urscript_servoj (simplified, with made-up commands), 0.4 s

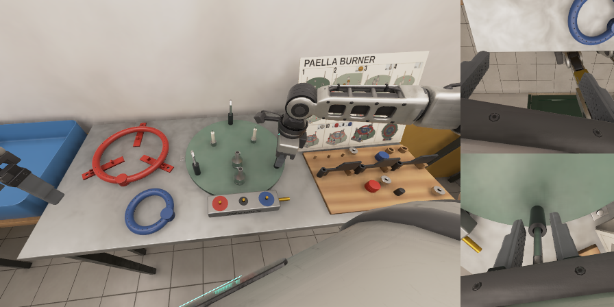R joints 60 70 -79 119 72 -80 -4, 354 -293 907, 1 0 -100, 81 -59 1, 31. L joints 73 62 -60 121 91 -106 27, 368 255 1065, 0 0 -100, -50 -87 0, 110. Torso joints 473. Base. Head -22 52. Camera 110 -28 1340, 58 -23 -78, -37 -93 0
right: servoj([1.0504, 1.2261, -1.3782, 2.0850, 1.2653, -1.3937, -0.0737])
right: rq_move(184)
left: servoj([1.2798, 1.0790, -1.0557, 2.1150, 1.5821, -1.8586, 0.4790])
left: rq_move(0)
set_torso([0.473])
set_base([0.000, 0.000, 0.0000])
set_head([-0.3829, 0.8990])

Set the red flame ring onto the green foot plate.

right: servoj([1.1757, 1.2608, -1.3110, 2.1470, 1.4008, -1.5320, -0.0693])
left: servoj([1.2189, 1.0030, -1.0930, 1.9272, 1.4234, -1.7338, 0.4123])
left: rq_move(177)
